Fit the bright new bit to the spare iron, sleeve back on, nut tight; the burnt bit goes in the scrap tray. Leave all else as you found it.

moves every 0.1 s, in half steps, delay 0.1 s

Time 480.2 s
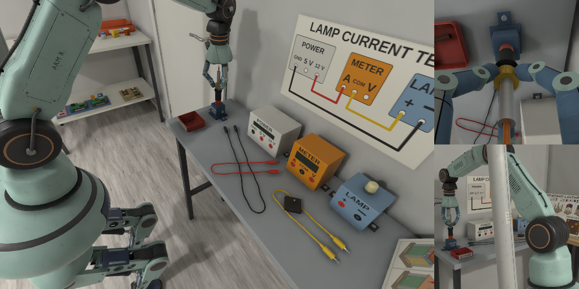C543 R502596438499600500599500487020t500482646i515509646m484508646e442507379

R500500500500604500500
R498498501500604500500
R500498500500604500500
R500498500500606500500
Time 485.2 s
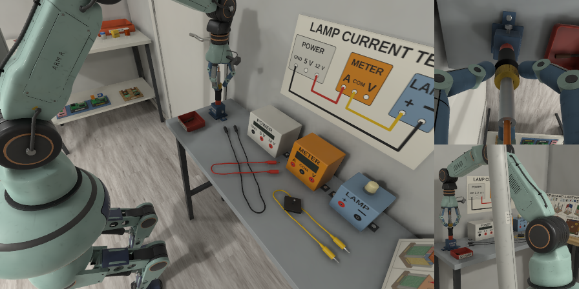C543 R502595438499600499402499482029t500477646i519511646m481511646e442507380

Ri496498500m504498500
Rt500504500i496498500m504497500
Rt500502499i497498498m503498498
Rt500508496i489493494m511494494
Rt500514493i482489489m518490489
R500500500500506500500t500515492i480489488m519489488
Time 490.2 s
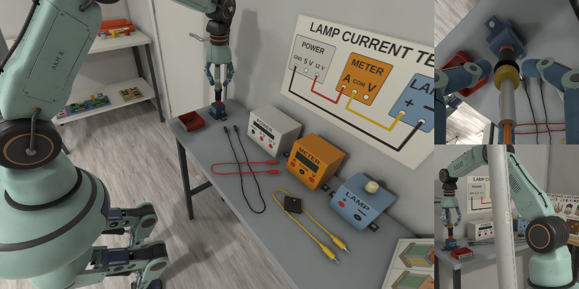C543 R502596438499600500592500460038t500473646i523513646m476513646e442507379

R500500500500388500500
R500500500500388500500
R500500500500388500500
R500500500500390500500
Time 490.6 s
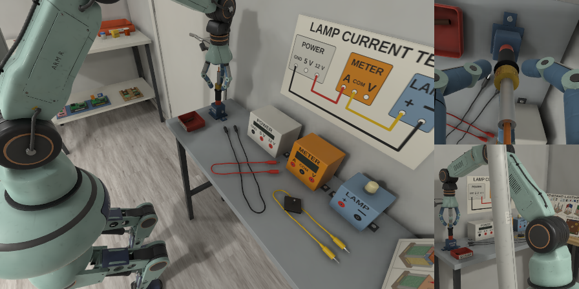C543 R502596438499600500595501532038t500473646i523513646m476513646e442507379

R500500500500390500500
R500500500500388500500
R500500500500386500500
R500500500499388498500
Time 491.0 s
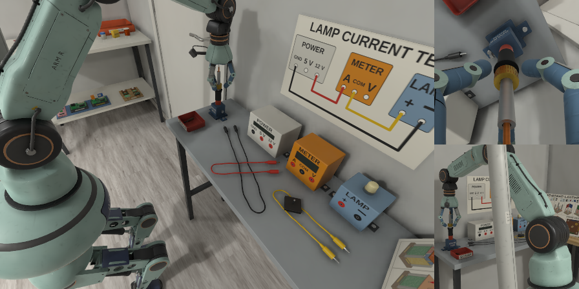C543 R502596438499600500540500592038t500473646i523513646m476513646e442507379

R500500500499388498500
R500500500500390500500
R500500500500388500500
R500500500500388500500
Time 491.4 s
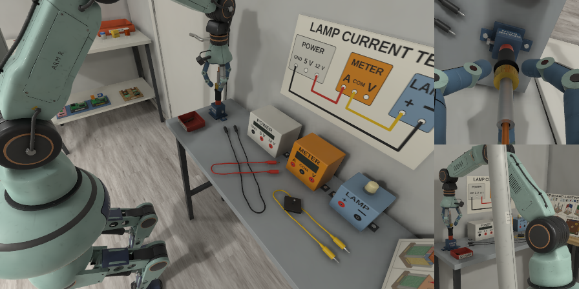C543 R502596438500600500459500591038t500473646i523513646m476513646e442507379

R500500500500388500500
R500500500500388500500
R500500500500388500500
R500500500500396500500
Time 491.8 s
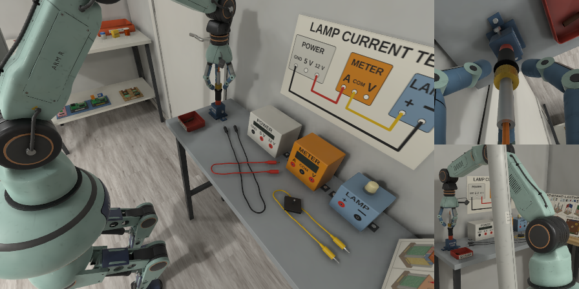C543 R502596438499600500402499520038t500473646i523513646m476513646e442507379

R500500500500436500500
R500500500500476500500
hold
hold
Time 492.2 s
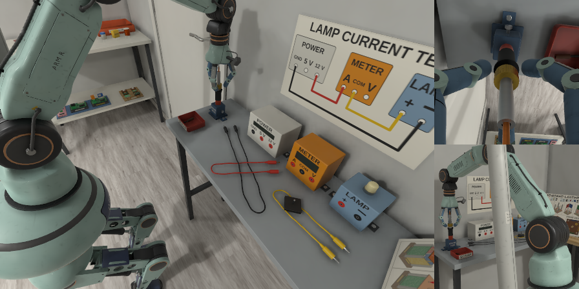C543 R502596438499600500402499481038t500473646i523513646m476513646e442507380

Rt500503500i496498500m504498500
hold
Rt500503500
Rt500503500i496498500m504498500
Rt500503500m504498500
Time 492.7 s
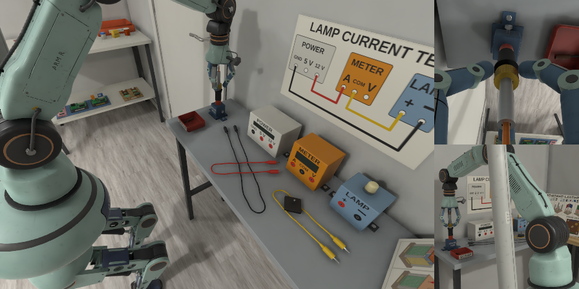C543 R502596438499600500402499482029t500477646i519511646m480511646e442507379

Rt500503500i496498500m504498500
Rt500503500i496498500m504498500
Rt500503501i499499500m504498500
Rt500499501m501500500
Rt500505498i492495496m508496496
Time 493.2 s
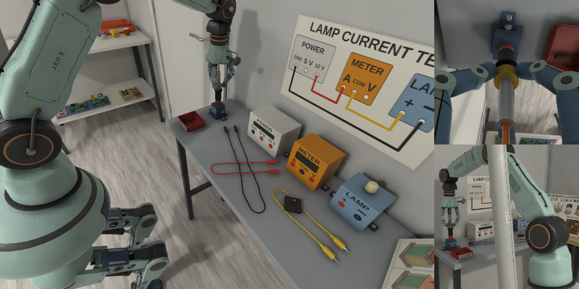C543 R502596438499600500402499482022t500480646i517509646m484509646e442507379

Rt500510495i484491492m515491492
Rt500511495m514492492
R502500499500506500500i486492493
R503500501500542500500
R501500502500582500500t500509496
R500500500500602500500t500510495i483492491m515491491
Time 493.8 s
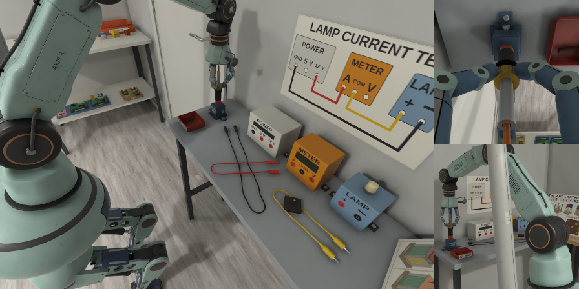C543 R502596438499600500401499513020t500481646i517508646m485510646e442507380

R500498500500604500500t500512494i481491489m516489490
R500498500500606500500t500513493i479491488m518488489
R500500500500604500500
R500498500500604500500
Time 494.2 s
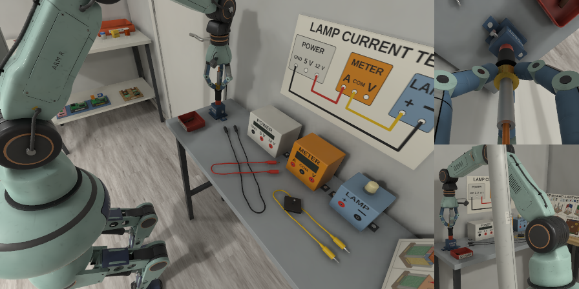C543 R502596438499600500439500579020t500481645i516508646m485509646e442507379

R500498500500604500500
R500498500500606500500
R500498500500606500500
R500498500500606500500
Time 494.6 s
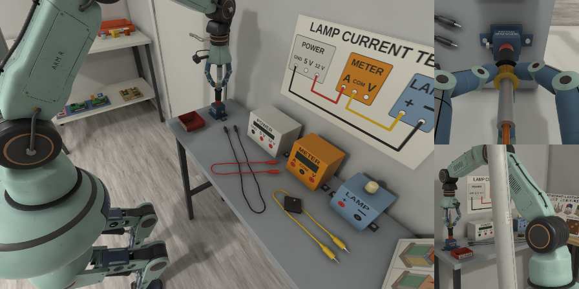C543 R502596438500600500503500600020t500481645i516508646m485509646e442507379

R500498500501604502500
R500498500501606502500
R500498500500606500500
R500498500500604500500
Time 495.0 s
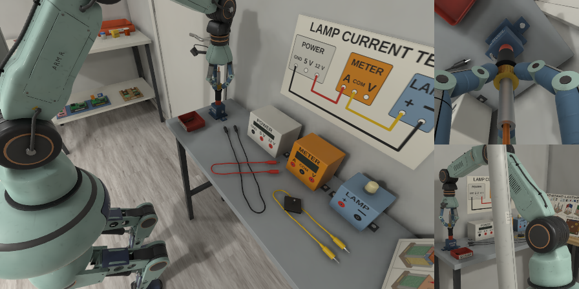C543 R502596438500600500579500561020t500481645i516508646m485509646e442507380

R500498500500604500500
R500498500500606500500
R498498501500604500500
R498498501500604500500
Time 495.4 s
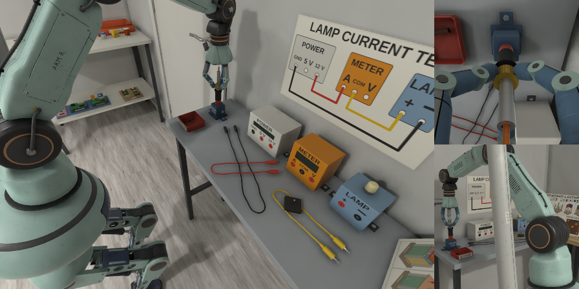C543 R502596438500600499600500497020t500481645i516508646m485509646e442507380

R500498500500606500500
R500498500500604500500
R500498500502606499500
R500498500502606499500
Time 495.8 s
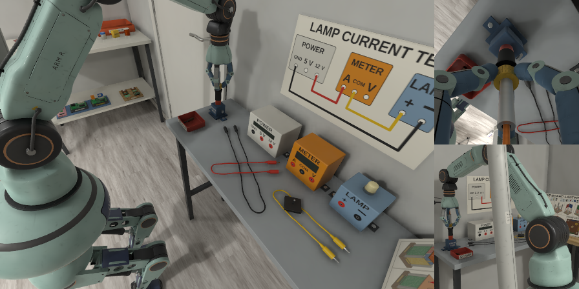C543 R502596437499600499569500428020t500481645i516508646m485509646e442508380

R498498501500604500500i480492489
R501498502500606500500
R501498502500604500500
R500498500500604500500
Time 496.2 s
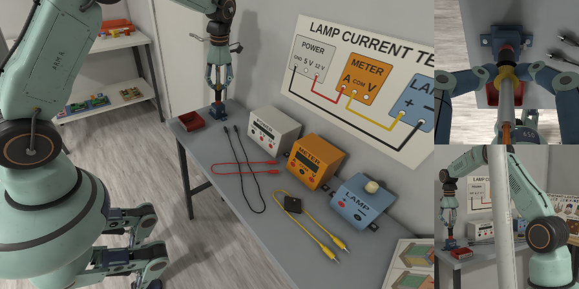C543 R502596437499600500488500401020t500482645i515509646m484509646e442507380

R500498500500598500500
R500498500500562500500
hold
Rt500510495i482493490m516490491
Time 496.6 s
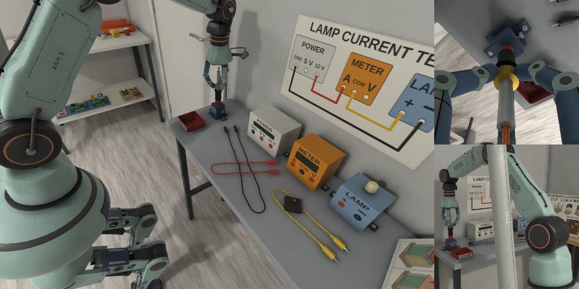C543 R502596437499600500445499417020t500482645i515509646m484509646e442507379

R501498502500500500500t500508497i485495493m513492493
hold
Rt500506498i489495495m510494495
R500500500499494498500t500502499i496498498m504498498
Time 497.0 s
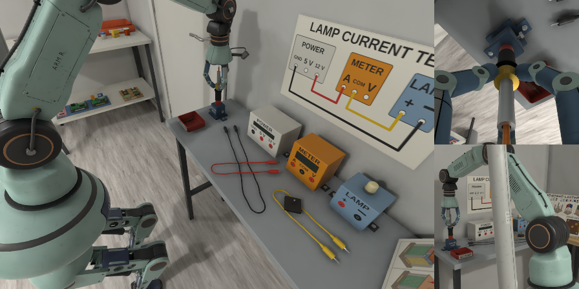C543 R502596438499600500444499417020t500481646i515510646m484509646e442508380

R500500500500482500500t500499500i501500500m499500500
R500500500500446500500t500497500i503501500m498501500
R500500500500410500500t500495500i504502500m496502500
R500500500500392500500t500492500i508503500m494505500
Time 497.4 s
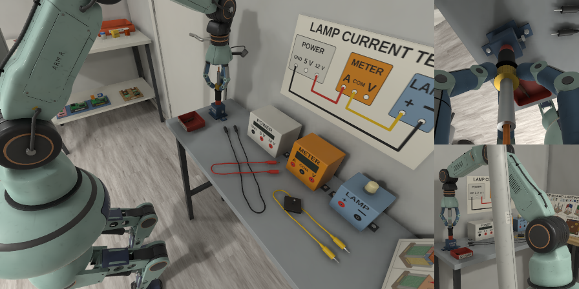C543 R502596438499600500470499405025t500479646i517511647m481509647e442507380

R500500500500388500500t500495501i506503500
R500500500500388500500
R500500500500388500500m499501500
R500500500500388500500
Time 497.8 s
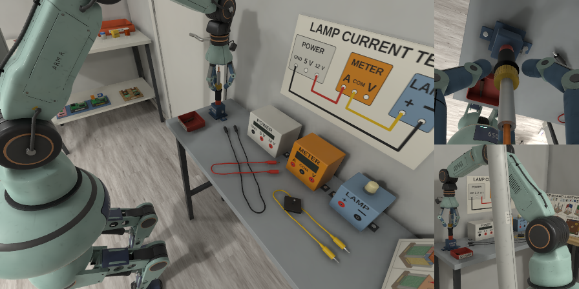C543 R502596438500600499559500419038t500473647i524514647m476514647e442507380

R500500500500388500500t500499500
R500500500500388500500
R500500500500388500500
R500500500500388500500
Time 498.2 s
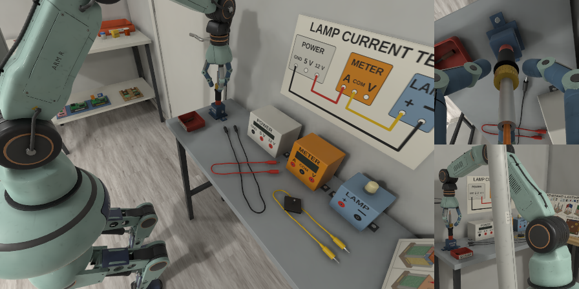C543 R502596438500600500598500479039t500473647i524514647m476514647e442507380

R500500500500388500500
R500500500500390500500
R500500500500388500500
R500500500498388501500
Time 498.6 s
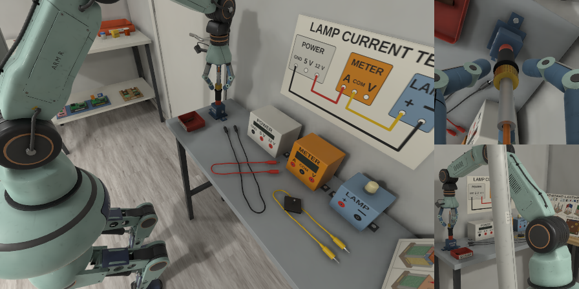C543 R502596438500600500574500567039t500472647i524514647m476514647e442507379

R500500500498390501500
R500500500500390500500
R500500500500388500500
R500500500500386500500
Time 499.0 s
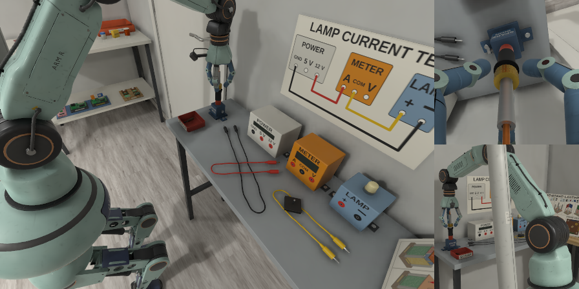C543 R502596438500600500511500599039t500472647i524514647m476514647e442507380

R500500500500390500500
R500500500500390500500
R500500500500388500500
R500500500500390500500
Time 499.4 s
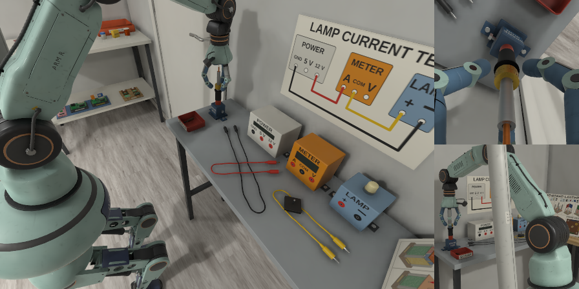C543 R502596438499600500433500575039t500472647i524514647m476514647e442507379

R500500500500390500500
R500500500500388500500
R500500500500396500500
R500500500500434500500
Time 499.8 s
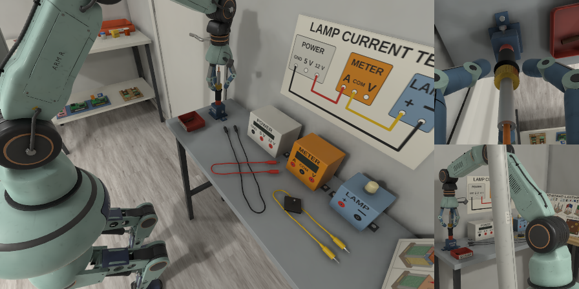C543 R502596438499600500400499502039t500472647i524514647m476514647e442507380

hold
hold
hold
Rt500512500i490494500m510494500
hold
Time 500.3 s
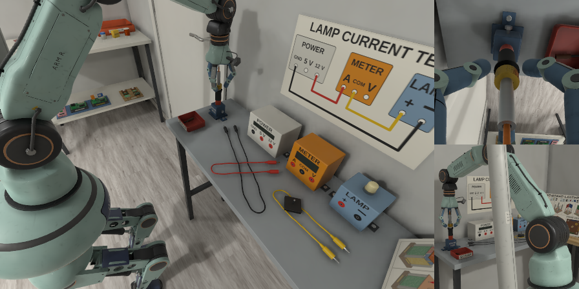C543 R502596438499600500402499483039t500473647i524514647m476514647e442508380

Rt500502499i498498499m502499499
Rt500506497i492495496m508495496
Rt500512493i485491491m515491491
Rt500517493i480489489m520488489
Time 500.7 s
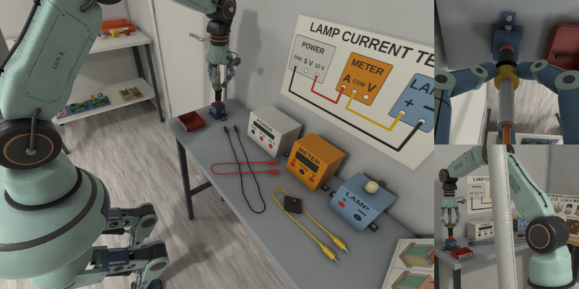C543 R502596438499600499401499483022t500481646i517509646m484509646e442508380

R500498500500522500500t500515493
R500498500500562500500
R500498500500590500500
R500498500500600500500
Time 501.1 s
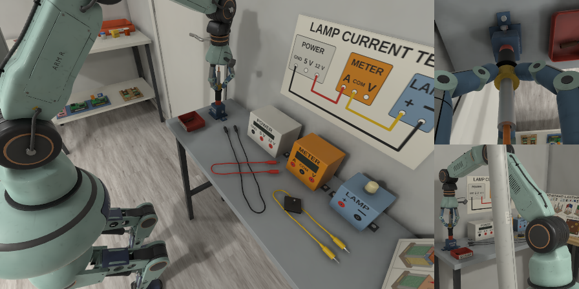C543 R502596438499600500401499513020t500482646i516509645m484509645e442508380

R500498500500602500500
R500498500500602500500
R500500500500600500500
R500500500500600500500
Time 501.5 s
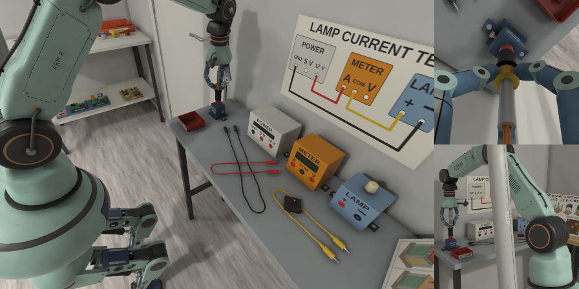C543 R502596438499600500437500577020t500482646i516509645m485509645e442507379

R500498500500602500500
R500498500500602500500
R500498500500602500500
R500498500500602500500
